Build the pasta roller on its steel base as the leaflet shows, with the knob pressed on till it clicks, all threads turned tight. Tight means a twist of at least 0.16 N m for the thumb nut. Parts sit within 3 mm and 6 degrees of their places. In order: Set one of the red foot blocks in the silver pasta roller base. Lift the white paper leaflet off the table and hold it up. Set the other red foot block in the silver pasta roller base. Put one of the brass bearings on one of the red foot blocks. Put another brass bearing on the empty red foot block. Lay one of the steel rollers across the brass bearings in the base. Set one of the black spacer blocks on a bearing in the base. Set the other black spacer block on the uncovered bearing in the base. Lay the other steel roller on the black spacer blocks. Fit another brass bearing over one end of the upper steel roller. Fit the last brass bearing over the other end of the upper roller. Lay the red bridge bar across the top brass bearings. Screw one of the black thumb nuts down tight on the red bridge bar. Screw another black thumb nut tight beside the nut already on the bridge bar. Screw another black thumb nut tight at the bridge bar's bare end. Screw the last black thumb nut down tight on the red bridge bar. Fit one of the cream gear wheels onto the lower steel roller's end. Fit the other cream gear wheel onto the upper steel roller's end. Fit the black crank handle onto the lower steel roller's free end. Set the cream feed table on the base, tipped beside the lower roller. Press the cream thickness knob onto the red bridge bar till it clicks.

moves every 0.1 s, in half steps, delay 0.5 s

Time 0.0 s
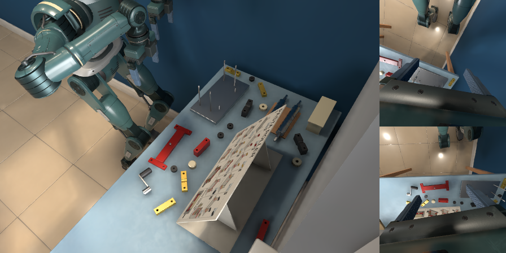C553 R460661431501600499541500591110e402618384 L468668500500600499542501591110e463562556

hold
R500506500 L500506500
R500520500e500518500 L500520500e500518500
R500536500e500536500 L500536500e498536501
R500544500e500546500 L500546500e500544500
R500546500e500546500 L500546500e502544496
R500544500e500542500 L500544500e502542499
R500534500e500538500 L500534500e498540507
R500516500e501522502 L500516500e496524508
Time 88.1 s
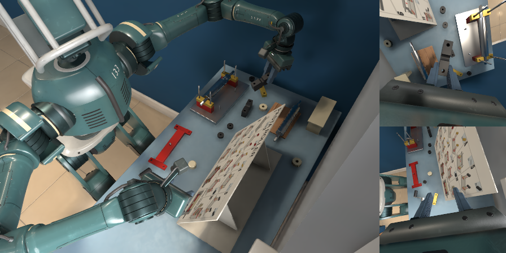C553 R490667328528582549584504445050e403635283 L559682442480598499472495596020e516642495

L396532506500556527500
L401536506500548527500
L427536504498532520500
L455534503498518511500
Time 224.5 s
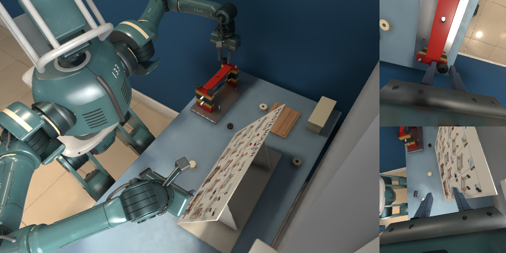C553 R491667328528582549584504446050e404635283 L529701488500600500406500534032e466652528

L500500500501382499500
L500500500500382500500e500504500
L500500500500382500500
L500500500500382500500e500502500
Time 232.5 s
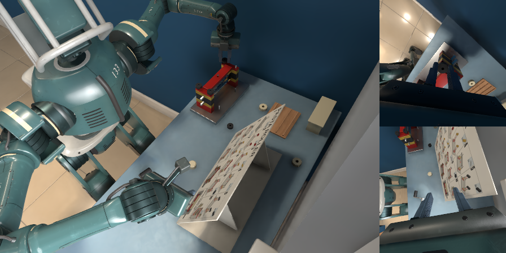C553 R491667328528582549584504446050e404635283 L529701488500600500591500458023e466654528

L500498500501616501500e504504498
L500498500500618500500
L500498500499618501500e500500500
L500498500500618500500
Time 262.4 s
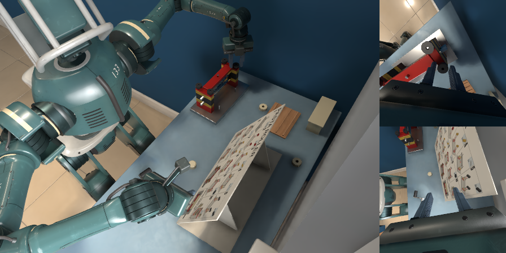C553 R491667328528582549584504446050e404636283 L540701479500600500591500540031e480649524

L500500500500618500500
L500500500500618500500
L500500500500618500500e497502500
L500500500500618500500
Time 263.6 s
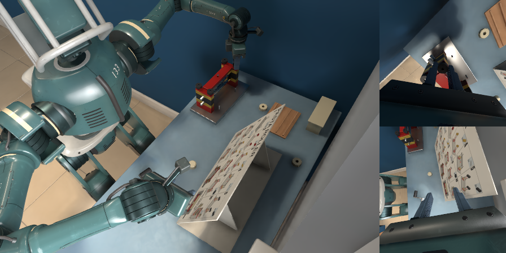C553 R491667328528582549584504446050e404636283 L540701479501600500483500402025e480649524

L500498500500618500500e501500499
L500498500500618500500
L500498500500618500500
L500498500501618501500e501502499
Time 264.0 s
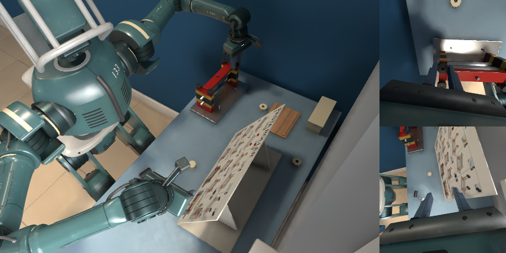C553 R491667328528582549584504446050e404636283 L540701479500600500412500452025e480650524

L500498500500618500500
L500498500500618500500
L500498500501618501500e500502500
L500498500501618501500
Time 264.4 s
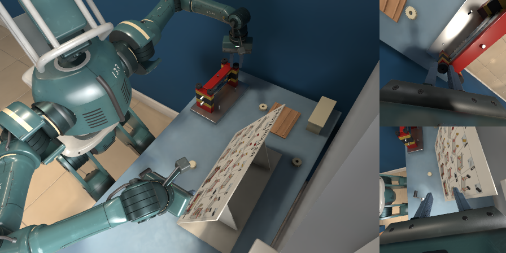C553 R491667328528582549584504446050e404636283 L540701479501600500408501538025e480649524

L500498500501616501500
L500498500501600501510e501504499
L500498500500520500507
L500498500500432500500
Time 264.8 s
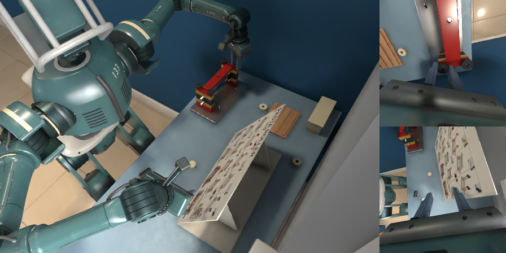C553 R491667328528582549584504446050e404636283 L540701479501600500472501596025e480649524

L500500500501390501500
L500500500501382501500e504498498
L500502500500382500500
L500500500500382500500e496504502
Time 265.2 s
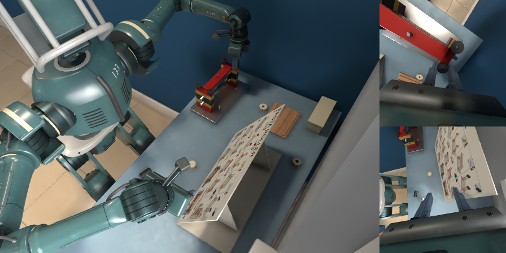C553 R491667328528582549584504446050e404636283 L540700479501600499528501596032e480650524

L499500499500382500500
L500500500500382500500
L500500500500384500500e497502500
L500500500501382499500
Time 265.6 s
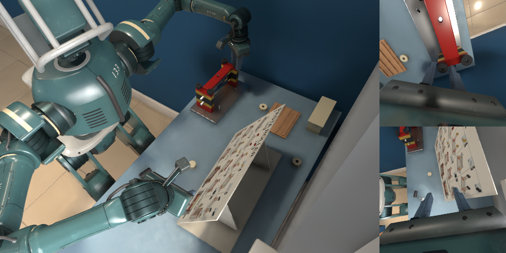C553 R491667328528582549584504446050e404636283 L540701479500600500446500584032e480649524

L500500500501382499500
L500500500500382500500e501502499
L500500500500382500500
L500500500500384500500
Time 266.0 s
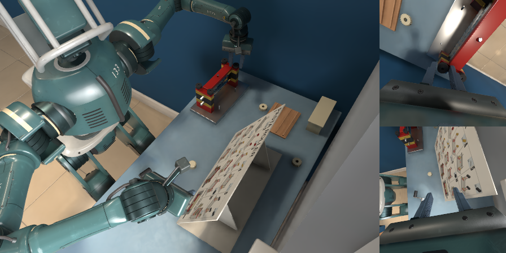C553 R491667328528582549584504446050e404636283 L540700479500600499400500500032e480649524

L500500500500384500500e501502499
L500500500500382500500
L500500500501382499500
L500500500501382499500e499506499
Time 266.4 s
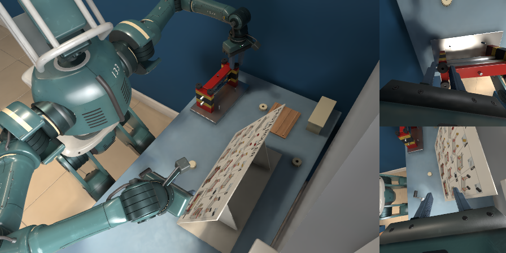C553 R491667328528582549584504446050e404636283 L540701479500600500429500429032e480649524

L500500500500382500500
L500500500500382500500
L500500500500382500500
L500500500500384500500e501500499
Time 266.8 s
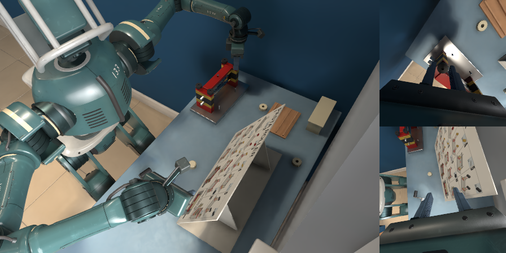C553 R491667328528582549584504446050e404636283 L540701479500600500510500401032e480649524

L500500500500382500500
L500500500500382500500e501502499
L499500499500382500500
L500500500500390500500
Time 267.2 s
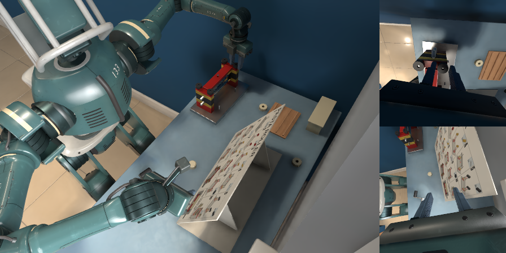C553 R491667328528582549584504446050e404636283 L540701479500600500584500446032e480649524

L500500500500432500500e501502499
hold
hold
L500500500500500500500
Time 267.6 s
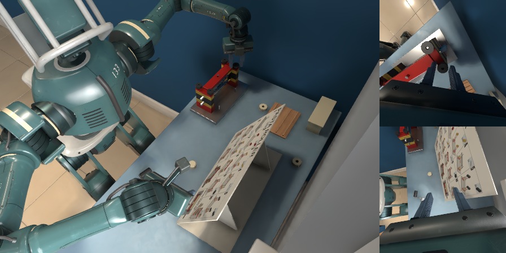C553 R491667328528582549584504446050e404636283 L540701479500600499595500532032e480649524

hold
hold
hold
hold
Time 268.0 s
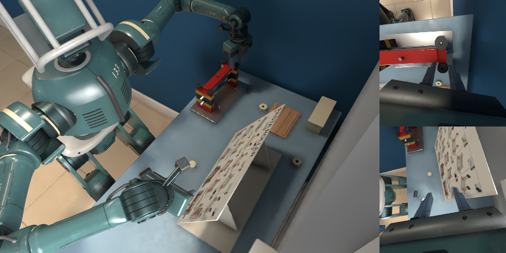C553 R491667328528582549584504446050e404636283 L540701479500600499581500559032e480650524

L500502500
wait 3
L500500500500550500482
L500500500500600500500e501500499
L500500500500616500500
L500500500500616500500e501500499
L500500500500618500500
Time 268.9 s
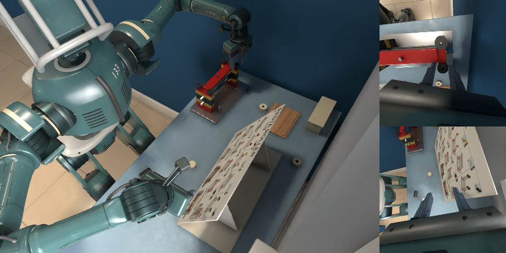C553 R491667328528582549584504446050e404636283 L540701479500600499581500558032e480650524

L500500500500618500500e501502499
L500500500500618500500
L500500500500618500500
L500500500500618500500e501502499
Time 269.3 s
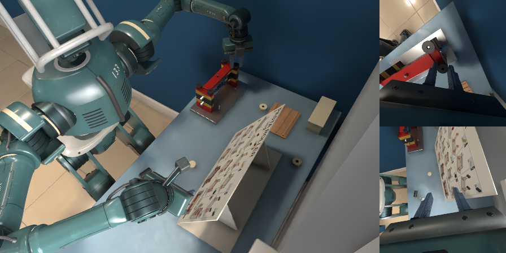C553 R491667328528582549584504446050e404636283 L540701479500600500598500482025e480649524

L500500500500618500500
L500500500500618500500
Re499500499 L500500500500618500500e501502499
L500500500500618500500
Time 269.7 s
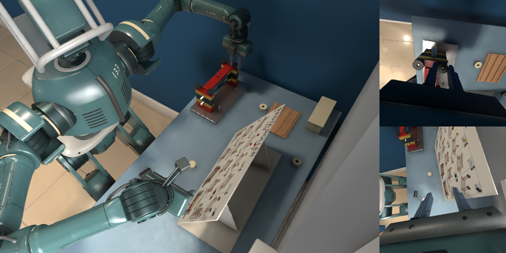C553 R491667328528582549584504446050e404636283 L540701479500600500557500418025e480649524

L500500500500616500500
L500500500501616501500e500502500
Re499490501 L500500500501618501500
L500500500500618500500
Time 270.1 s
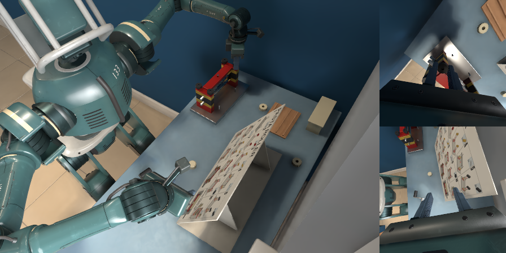C553 R491667328528582549584504446050e404637283 L540701479501600500471500404025e480650524

L500500500500618500500
L500498500500618500500e497502500
L499498499500618500500
L499498499500618500500
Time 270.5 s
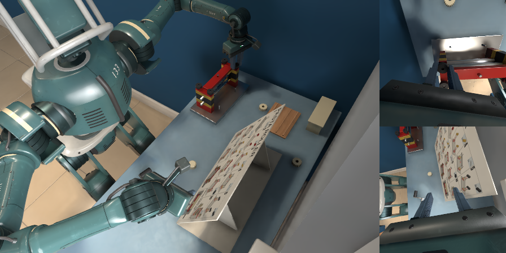C553 R491667328527582549584504446050e404636283 L540701479500600500408500462025e480650524

L499498499500618500500e503502497
L500498500501618501500
L500498500499618501500
L499498499500618500500e501500499
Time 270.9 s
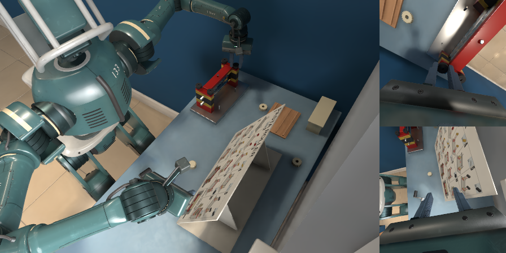C553 R491667328528582549584504446050e404635283 L540701479501600500412501548025e480649524

L499498499500602500510
L499498499500520500507
L500500500501434501500e501502499
L500500500500396500500
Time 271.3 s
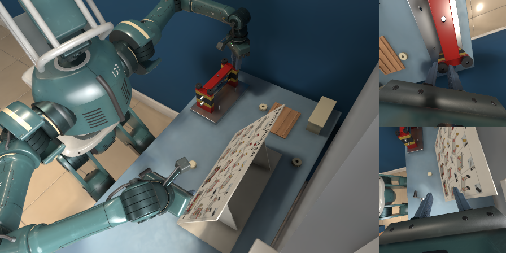C553 R491667328527582549584504446050e404635283 L540701479501600500483500598025e480649524

L501500501500388500500
L500500500500386500500e501504499
L500500500500386500500
L500500500500388500500
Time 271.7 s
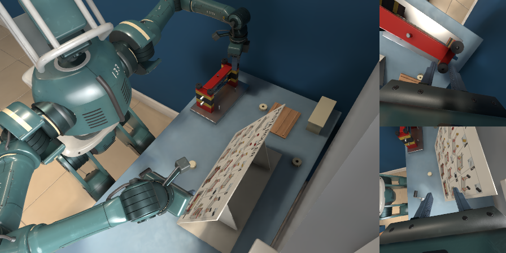C553 R491667328528582549584504446050e404635283 L540701479500600500521500598032e480649524

L500500500500388500500e501500499
L500502500500388500500
L500500500500386500500
L500500500500386500500e497502500
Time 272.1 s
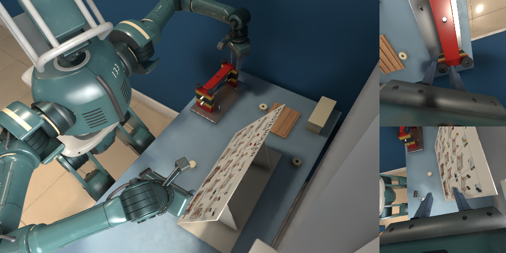C553 R491667328528582549584504446050e404635283 L540701479500600500441500580032e480650524

L500500500501388499500
L500500500501388499500
L500500500500388500500e501502499
L500500500500388500500
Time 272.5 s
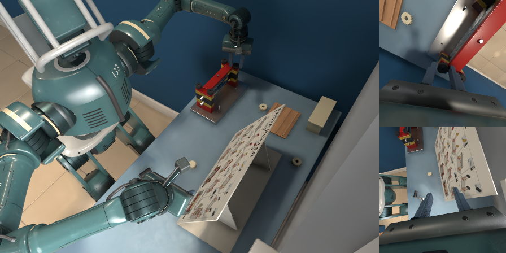C553 R491667328528582549584504446050e404635283 L540701479500600500400500508032e480649524

L500500500500386500500
L500500500500386500500e501502499
L500500500500388500500
L500500500501388499500
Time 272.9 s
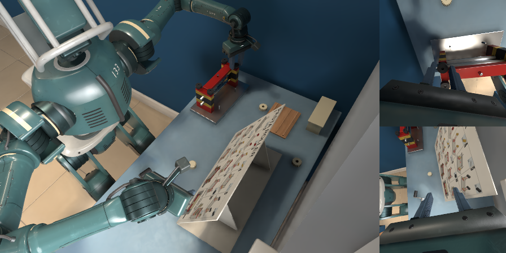C553 R491667328528582549584504446050e404635283 L540701479500600500436500423032e480649524

L500500500500388500500e497502500
L500500500500388500500
L500500500500386500500
L500500500500386500500e501502499
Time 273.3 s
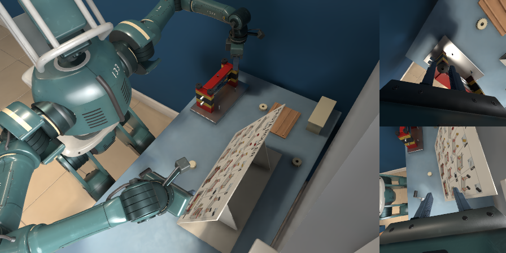C553 R491667328528582549584504446050e404635283 L540701479500600500506500400032e480649524

L500500500500388500500
L500500500500388500500
L500500500500404500482e497502500
L500500500500482500500
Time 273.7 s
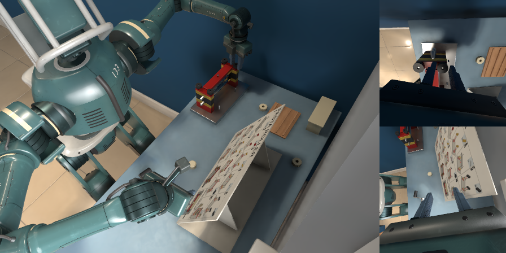C553 R491667328528582549584504446050e404635283 L540701479500600500585500448032e480649524

L500500500500566500500
L500500500500606500500e501502499
L500500500500614500500
L500500500500612500500
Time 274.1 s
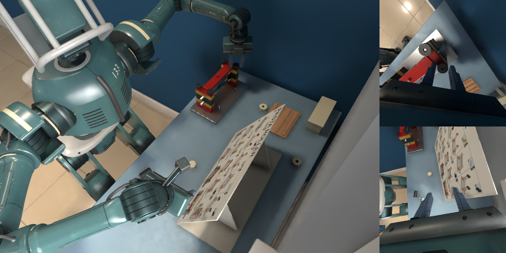C553 R491667328528582549584504446050e404635283 L540701479500600499598500518032e480649524

L500500500500612500500e501500499
L500500500500614500500
L500500500500614500500
L500500500500612500500e501502499
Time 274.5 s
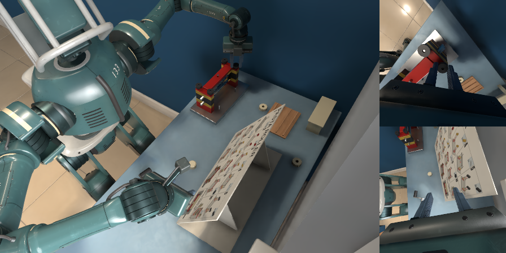C553 R491667328528582549584504446050e404635283 L540701479500600499596500472023e480650524

L500500500500612500500
L500500500500612500500
L500500500500614500500e501502499
L500500500500614500500
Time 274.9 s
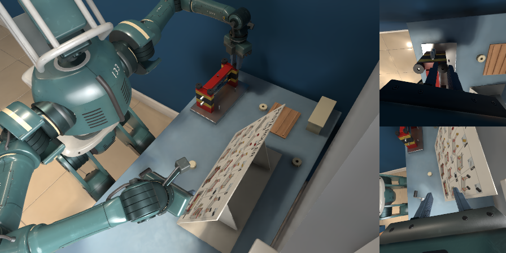C553 R491667328528582549584504446050e404635283 L540701479500600499541499409023e480649524

L500500500500612500500
Re499500499 L500500500500612500500e500502500
L500500500500614500500
L500500500500614500500
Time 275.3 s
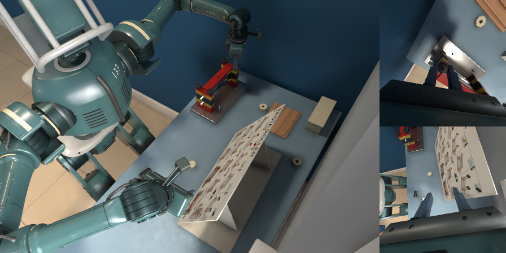C553 R491667328528582549584504446050e404636283 L540701479500600500459500409023e480649524

L500500500500612500500e501500499
L499500499500612500500
L499500499500612500500e501502499
L499500499500614500500
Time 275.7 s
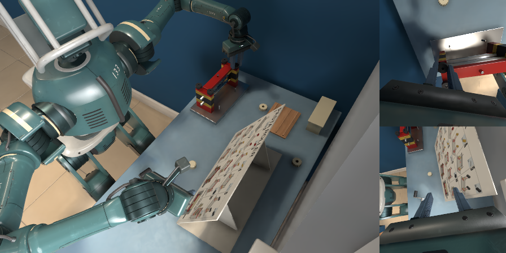C553 R491667328528582549584504446050e404636283 L540701479500600500402500482023e480649524

L499500499500614500500
L499498499500612500500e499504499
L499498499501612501500
L499498499501614501500
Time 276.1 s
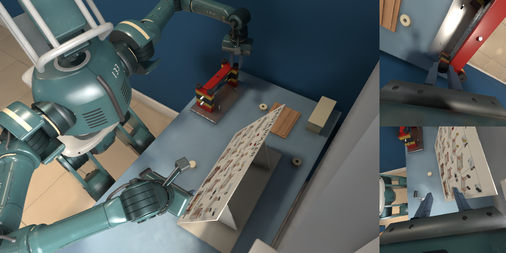C553 R491667328528582549584504446050e404636283 L540701479500600500422501562023e480649524

L499498499500606500500e501502499
L500498500500566500500
hold
L500498500500506500500
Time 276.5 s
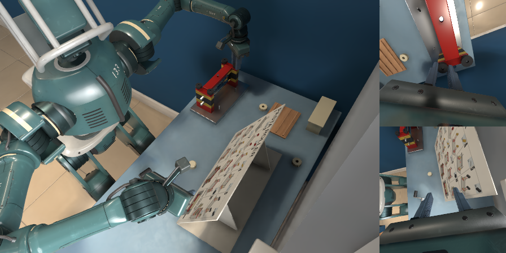C553 R491667328528582549584504446050e404635283 L540701479501600500485501599023e480649524

hold
hold
hold
hold
